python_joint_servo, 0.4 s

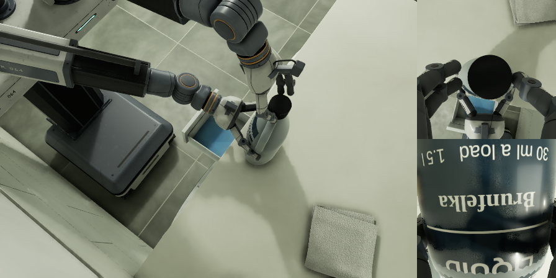R joints -31 73 154 -102 -21 17, 753 158 1000, 96 17 -20, -18 98 -1, 126, tips 0 -72 146, 12 73 146, -12 73 146. L joints -3 105 184 -7 -76 103, 752 162 1164, 49 9 -87, 18 -98 0, 58, tips 0 38 145, 12 -37 147, -12 -37 147. Torso joints 711. Camera 806 -176 1777, -20 28 -94, 81 59 0
right.servo_j([-0.549, 1.269, 0.154, -1.780, -0.375, 0.294])
right.gripper.move(0.126)
right.move_thumb(0.000, -0.072, 0.146)
right.move_index(0.012, 0.073, 0.146)
right.move_middle(-0.012, 0.073, 0.146)
left.servo_j([-0.052, 1.831, 0.184, -0.118, -1.326, 1.799])
left.gripper.move(0.058)
left.move_thumb(0.000, 0.038, 0.145)
left.move_index(0.012, -0.037, 0.147)
left.move_middle(-0.012, -0.037, 0.147)
torso.move(0.711)

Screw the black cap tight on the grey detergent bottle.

right.servo_j([-0.549, 1.266, 0.154, -1.780, -0.374, 0.295])
right.gripper.move(0.113)
right.move_thumb(0.000, -0.040, 0.152)
right.move_index(0.012, 0.045, 0.151)
right.move_middle(-0.012, 0.046, 0.151)
left.servo_j([-0.051, 1.831, 0.184, -0.116, -1.326, 1.796])
left.gripper.move(0.048)
left.move_thumb(0.000, 0.033, 0.145)
left.move_index(0.012, -0.032, 0.147)
left.move_middle(-0.012, -0.032, 0.147)
